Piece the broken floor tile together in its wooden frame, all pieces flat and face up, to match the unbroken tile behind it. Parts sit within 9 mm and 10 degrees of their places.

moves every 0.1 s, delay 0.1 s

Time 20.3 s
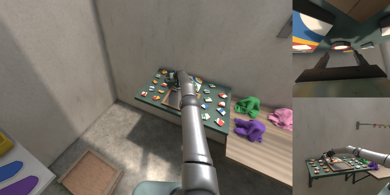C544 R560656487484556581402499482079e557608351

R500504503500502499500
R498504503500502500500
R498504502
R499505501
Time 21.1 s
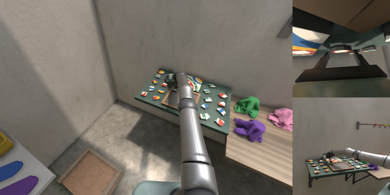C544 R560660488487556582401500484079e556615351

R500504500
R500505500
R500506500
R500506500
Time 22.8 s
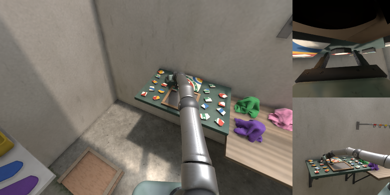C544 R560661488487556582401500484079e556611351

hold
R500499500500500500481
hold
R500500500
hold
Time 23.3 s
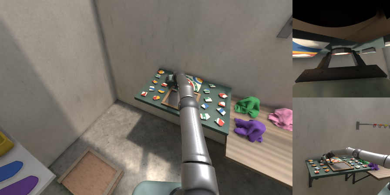C544 R560661488487556582401500484066e556611351

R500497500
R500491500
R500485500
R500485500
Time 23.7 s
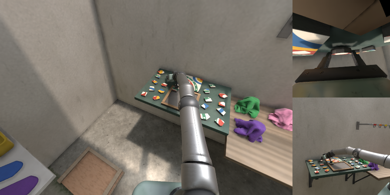C544 R560658488487556582401500484066e556609351

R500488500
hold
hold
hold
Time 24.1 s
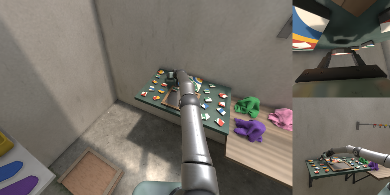C544 R560655488487556582401500484066e556606351

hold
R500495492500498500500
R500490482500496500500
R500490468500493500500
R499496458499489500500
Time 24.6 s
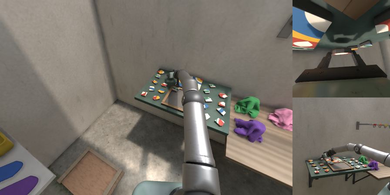C544 R560652482484556582402501480066e563590347

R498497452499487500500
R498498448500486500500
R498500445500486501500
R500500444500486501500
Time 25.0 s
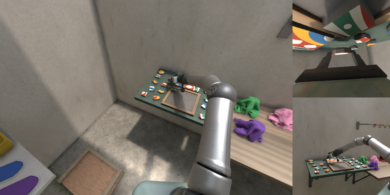C544 R560651460469556577407501462066e586576333

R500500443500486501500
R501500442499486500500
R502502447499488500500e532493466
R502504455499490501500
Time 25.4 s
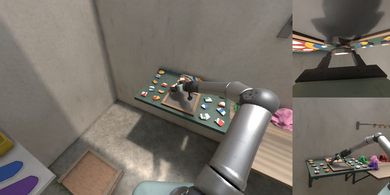C544 R559651435454556569417501444066e603571317

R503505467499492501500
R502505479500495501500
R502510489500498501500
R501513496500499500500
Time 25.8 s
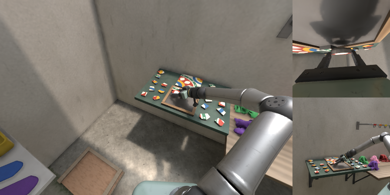C544 R560653423447556564423500436066e610572310

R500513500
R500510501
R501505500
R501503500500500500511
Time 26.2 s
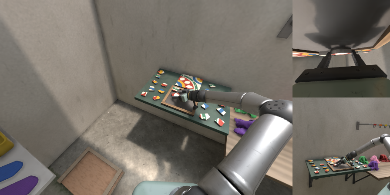C544 R560657422447556564423501436066e611575311

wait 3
R500500500
hold
hold
R500494500
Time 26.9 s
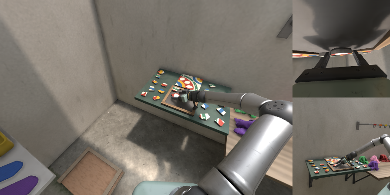C544 R560658422447556564423501436077e611576311

R499489500500500499487
R498488501499497494500
R497489503498492486500
R494489505497484475500
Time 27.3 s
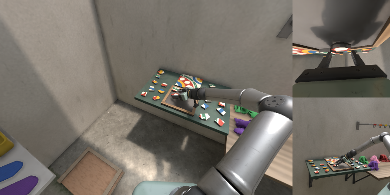C544 R560653423450562560428508432064e603566313

R494488505495477467500
R497490503492473464500
R501495499490470465500
R502502497488467468500e458503523
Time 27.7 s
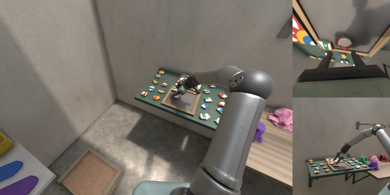C544 R558649424466585539463526411064e580554321

R504507495486466471500
R505510494485469476500
R504509495486474482500
R503508496490481488500
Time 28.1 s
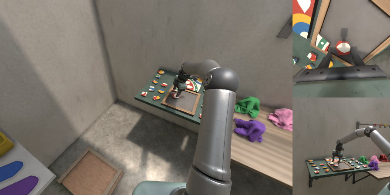C544 R560652422494600507523508403064e563561333

R502506497493488493500
R501503498496494496500
hold
hold
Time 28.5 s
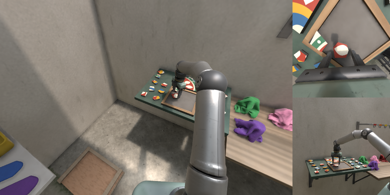C544 R560654421501600500534500406064e560564336

R500505500500500501500
R500509500
R500510500
R500509500
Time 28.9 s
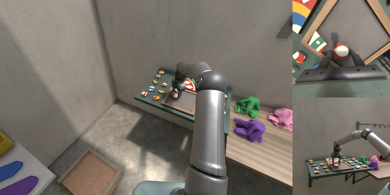C544 R560656421500600500535500406064e560564336

R500506500500499500500
R500503500500499500483
hold
hold
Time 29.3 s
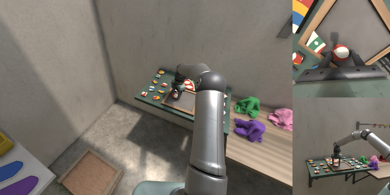C544 R560659421500600500535500406064e561566337

hold
hold
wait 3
R500499500
R500493500
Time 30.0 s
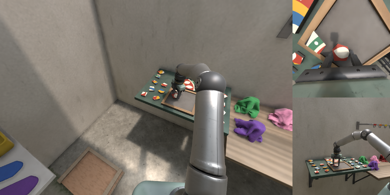C544 R560659421500600500535500406053e561566337

R500487501500502500500
R499486503500507500500
R498489505500515500500
R496491509500527500500
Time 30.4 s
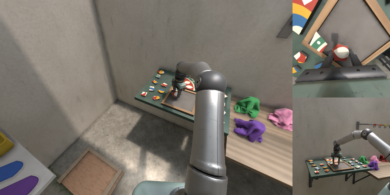C544 R560654421500600500531500405053e560564336

R496493513500536500500
R495497514500536500500
R496499512500531500500
R497500508500522500500
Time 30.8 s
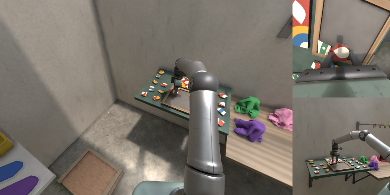C544 R558651427500600500477500403053e554569340

R499500505501513500500
R499500502501506500500
R500500500500502500500
hold
